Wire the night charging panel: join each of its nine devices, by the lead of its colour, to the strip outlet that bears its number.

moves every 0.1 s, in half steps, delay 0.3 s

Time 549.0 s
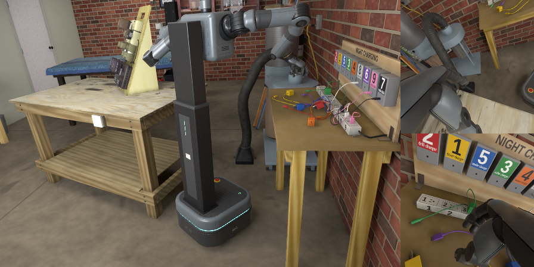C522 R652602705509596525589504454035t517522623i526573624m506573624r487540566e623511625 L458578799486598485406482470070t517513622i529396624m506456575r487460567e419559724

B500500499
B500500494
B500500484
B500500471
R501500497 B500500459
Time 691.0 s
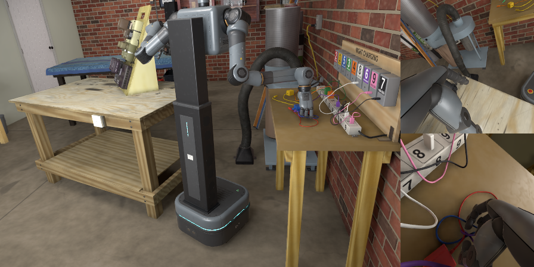C522 R636636614513589543483545412010t517528608i526565608m506544575r487540567e543574609 L436570792489598483412482456070t517513622i529396624m506456575r487460567e410552711

hold
R500502500t500501500
R500504500t500505500i499496500
hold
Ri499496500
Ri499495500
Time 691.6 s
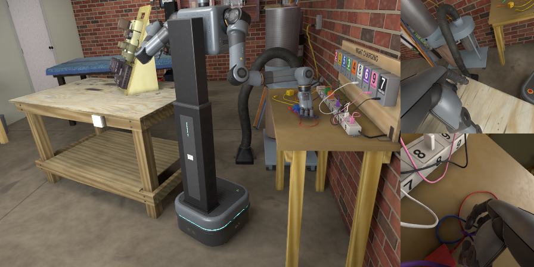C522 R636636615513589543483545412008t517529608i526564609m506544575r487540567e543574610 L436570792489598483412482456070t517513622i529396624m506456575r487460567e410552711

hold
Rt500502500i499495500
Rt500503500i499495500
Rt500503500i499495500
Rt500504500i499495500
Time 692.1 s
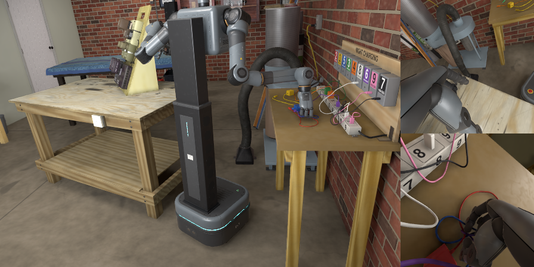C522 R636636615513589543483545412001t517533608i525558609m506544575r487540567e543574610 L436570792489598483412482456070t517513622i529396624m506456575r487460567e410552711

Rt500504500i499495500
Rt500504500i499495499
Rt500504500
Rt500505499i500496498
Rt500506499i500499499
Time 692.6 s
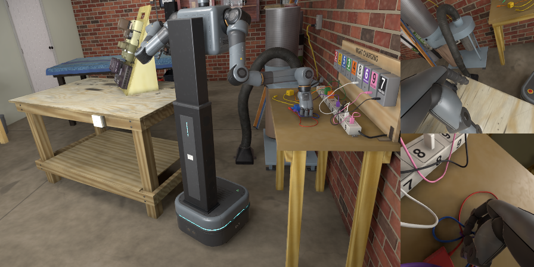C522 R636636615513589543483545413000t517538608i524551609m506544575r487540567e543574610 L436570792489598483412482456070t517513622i529396624m506456575r487460567e410552711

Rt501504498i500496497m500500499
R502498499t501508495i499492494m500500497r500500497
R504494498t502511493i499487491
R507488497m500500497r500500497
R508482494m500500497r500500497
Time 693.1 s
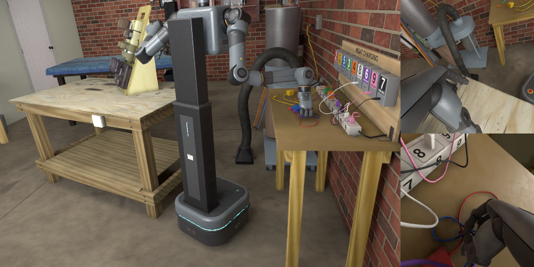C522 R636636615513589543483545413000t517539609i524551610m506544574r487540566e543574610 L436570792489598483412482456070t517513622i529396624m506456575r487460567e410552711

R508480494m500500497r500500497
R509480496m500500497r500500497
R509480496m500500497r500500497
R507482497m500500497
R505488497m500500497r500501497
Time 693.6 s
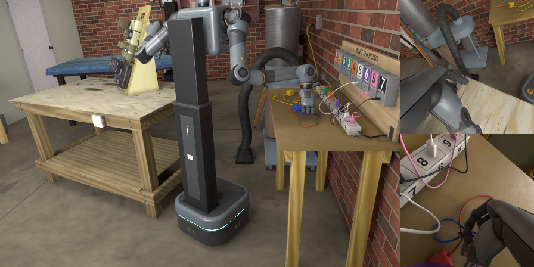C522 R638631613513589543483545412000t517539609i524550610m506544569r487541561e545574609 L436570792489598483412482456070t517513622i529396624m506456575r487460567e410552711

R503492496m500500497
hold
Rm500501498r500501499
hold
Rr500501499
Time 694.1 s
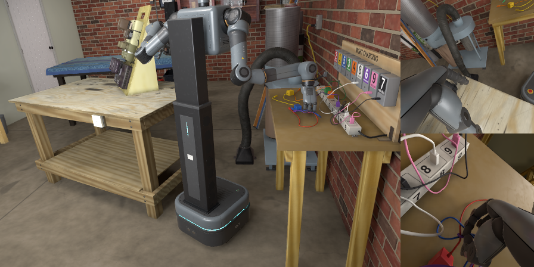C522 R639628613513589544483545413000t517539609i524550610m506544565r487541557e546574608 L436570792489598483412482456070t517513622i529396624m506456575r487460567e410552711

hold
R503496501495496498500
R503490501488494494500
R501482502480490492500
R501476502473486491500
R502474504471482490500
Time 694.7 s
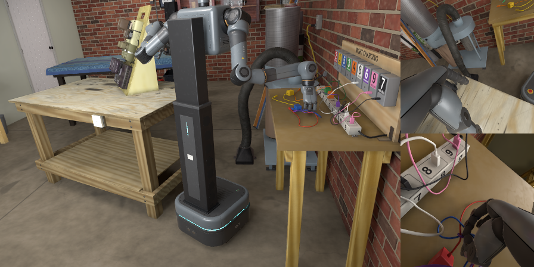C522 R640627613514591540486542410000t517539609i524550610m506545564r486543556e546573608 L436570792489598483412482456070t517513622i529396624m506456575r487460567e410552711

R502476504471482490500e493484477
R502476504470482488500
R503474501468482489500
R502476504471482490500
R501478502473484491500
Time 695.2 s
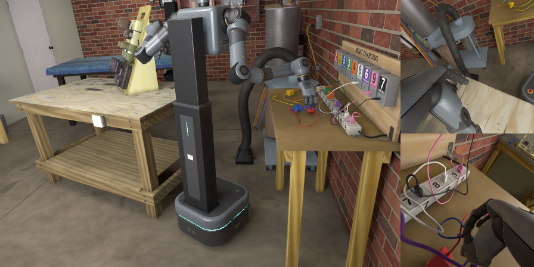C522 R640622612518597519501519402000t517539609i524550610m506545563r486543556e544571604 L436570792489598483412482456070t517513622i529396624m506456575r487460567e410552711

R501484502479490493500
R500490500487494495500
R500496500495496498500
hold
hold
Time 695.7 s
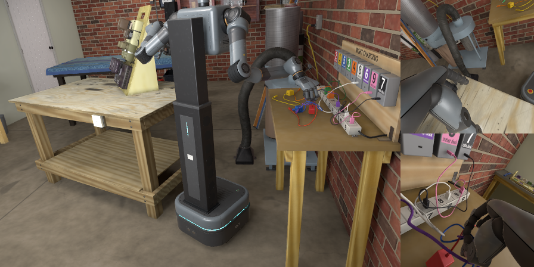C522 R641616612525597498515494401000t517539609i524550610m506545563r486543556e544568600 L436570792489598483412482456070t517513622i529396624m506456575r487460567e410552711

hold
hold
R499504498503502501500
R497510495506504504500
R493518490512506506500
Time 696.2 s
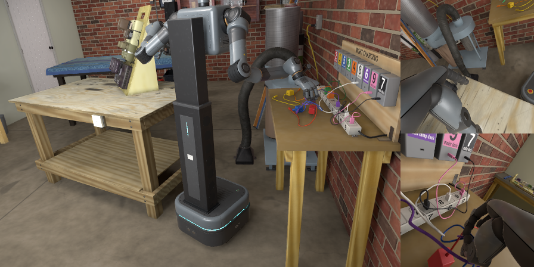C522 R641616612525597497516493402000t517539609i524550610m506545563r486543556e543567599 L436570792489598483412482456070t517513622i529396624m506456575r487460567e410552711

R492524488517508507500e494500501
R489530487520510510500
R490530485520512510500
R491528486519510507500
R490526489516510506500
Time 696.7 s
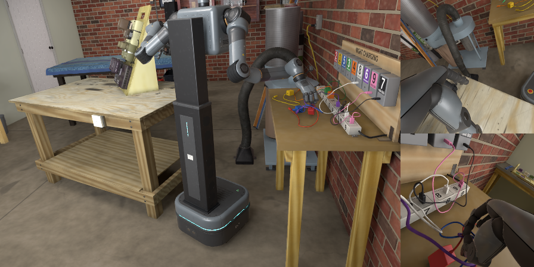C522 R639621610519598508510506401000t517539609i524550610m506545563r486543556e542568600 L436570792489598483412482456070t517513622i529396624m506456575r487460567e410552711

R490526489513510505500
R490524489511510504500
R492524488511508504500
R493524490511508504500
R493522490509510505500
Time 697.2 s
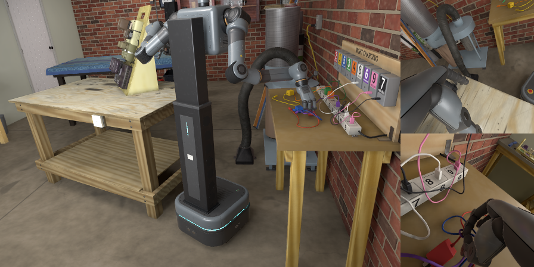C522 R636628607516597520501520402000t517539609i524550610m506545563r486543556e541569602 L436570792489598483412482456070t517513622i529396624m506456575r487460567e410552711

R492520493509508505500
R495516494508506503500
R496512495505504502500
hold
hold
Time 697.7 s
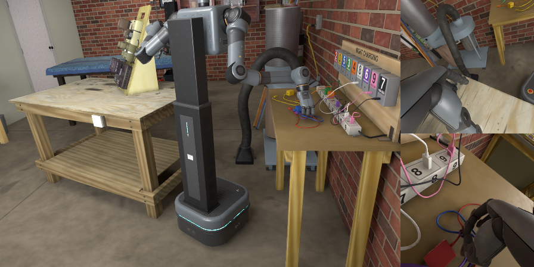C522 R634634605514595528492529405000t517539609i524550610m506545563r486543556e540570604 L436570792489598483412482456070t517513622i529396624m506456575r487460567e410552711

hold
hold
hold
hold
Rt501509494i499492493m500500501r500500501
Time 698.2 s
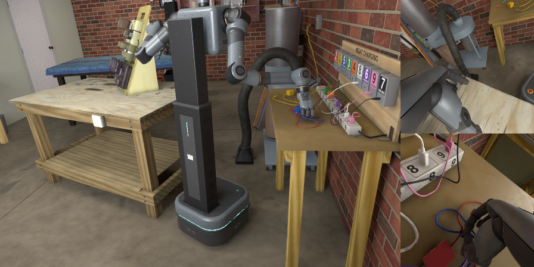C522 R634635605514595529491530405000t517539609i524550610m506545563r486543556e540571605 L436570792489598483412482456070t517513622i529396624m506456575r487460567e410552711

Rt500498497i500504497m500499505r500499505
Rt500487500i502516499m500500506r500500507
Rt500484500i502519500m500498508r500498508
Rt500485501m500500507r500498506
Rt500493500
hold
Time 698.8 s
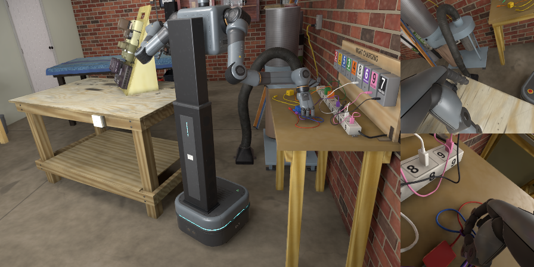C522 R634635605514595529491530405002t517533607i525559608m506544568r487542562e540571605 L436570792489598483412482456070t517513622i529396624m506456575r487460567e410552711

Rm500500501
hold
hold
hold
hold
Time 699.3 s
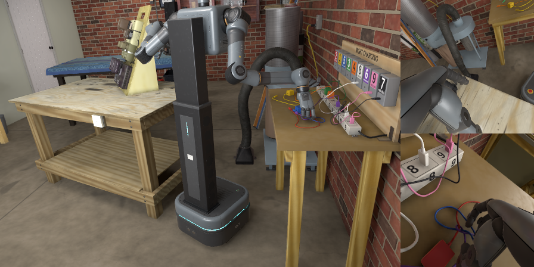C522 R634635605514595529491530405018t517523608i526570609m506544574r487540566e540571605 L436570792489598483412482456070t517513622i529396624m506456575r487460567e410552711

hold
hold
R501498497
R500494496e500494491
R500488496
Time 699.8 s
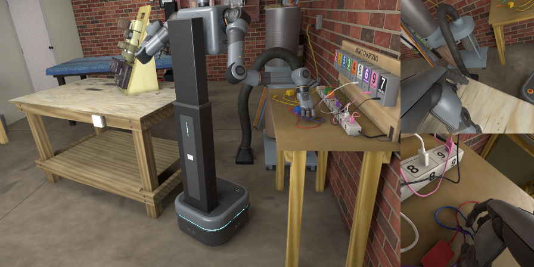C522 R634635605514595529491530405018t517523608i526570609m506544575r487540566e540571605 L436570792489598483412482456070t517513622i529396624m506456575r487460567e410552711

R501482493
R500474491
R498468492499498498500
R498462496498492496500
R496456500496488495500
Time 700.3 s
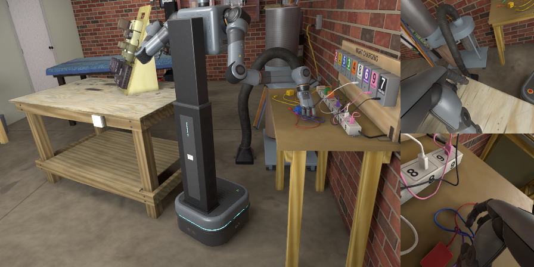C522 R634633604514595529491530405018t517523608i526570609m506544575r487540566e540570603 L436570792489598483412482456070t517513622i529396624m506456575r487460567e410552711

R495448507493484495500
R494446514493480495500e479478479
R493448521494476492500e478476477
R492454530495474489500e473478482
R493464541497472488500e473480486
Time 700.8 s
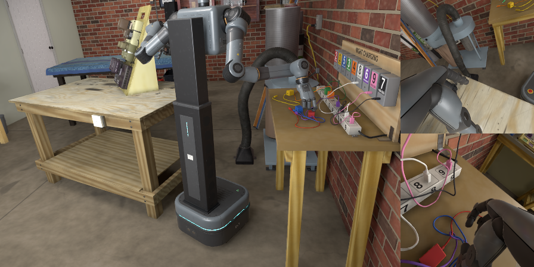C522 R633621603515595527500527404018t517523608i526570609m506544575r487540566e536567600 L436570792489598483412482456070t517513622i529396624m506456575r487460567e410552711

R492476553498470487500
R491486560498468487500
R492490566500466487500
R493492568500466487500
R493492568500466487500e484484490
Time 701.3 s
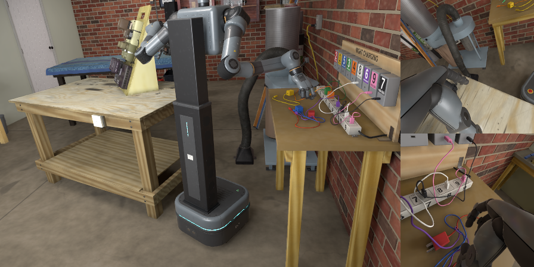C522 R631610613518595527526521406018t517523608i526570609m506544575r487540566e530561596 L436570792489598483412482456070t517513622i529396624m506456575r487460567e410552711

R493492568502466486500e488482488
R492492566502466486500
R493492563500468487500
R494494556499470489500
R496496542500478491500
